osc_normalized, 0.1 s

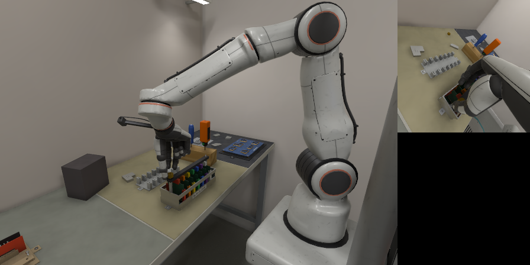R 515 170 138, 0 0 -100, 53 -85 0, 51, tips 22 25 178, 34 97 178, 9 98 178, -14 57 94, -30 55 85. Base. Camera -31 611 494, 64 -71 -30, -74 -67 -1

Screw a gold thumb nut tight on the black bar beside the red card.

[-0.014, -0.054, -0.001, -0.002, 0.004, 0.020, 0.45, 0.001, 0.013, -0.002, 0.000, 0.000, 0.000, 0.000, 0.000, 0.000, 0.000, 0.000, 0.000, 0.000, 0.000, 0.000, 0.000, 0.000, 0.000]
